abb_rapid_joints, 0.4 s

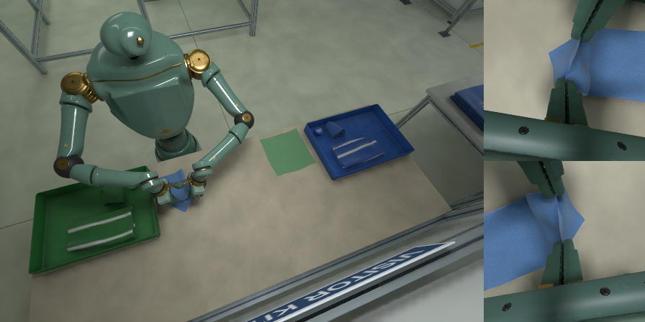R joints 80 23 -94 91 91 -77 3, 503 -41 75, 16 21 -97, 99 -1 16, 2. L joints 70 29 -82 92 89 -68 -10, 508 37 74, 15 -43 -89, -99 -4 -15, 2. Torso joints 343. Base. Camera 887 121 1094, -42 19 -89, 33 94 4
T_ROB_R: MoveAbsJ [79.7,23.4,-93.7,91.0,91.3,-77.3,2.6], vmax, fine, tool0;
T_ROB_R: g_MoveTo 2.1;
T_ROB_L: MoveAbsJ [69.6,28.9,-82.3,91.8,89.4,-68.2,-10.3], vmax, fine, tool0;
T_ROB_L: g_MoveTo 1.7;
Set_torso [342.8];
Set_base [0.0,0.0,0.0];

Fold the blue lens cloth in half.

T_ROB_R: MoveAbsJ [79.8,24.4,-93.7,93.4,90.2,-77.1,4.0], vmax, fine, tool0;
T_ROB_R: g_MoveTo 3.0;
T_ROB_L: MoveAbsJ [70.2,29.3,-82.7,93.9,88.1,-69.2,-7.8], vmax, fine, tool0;
T_ROB_L: g_MoveTo 2.8;
Set_base [0.0,0.2,0.0];
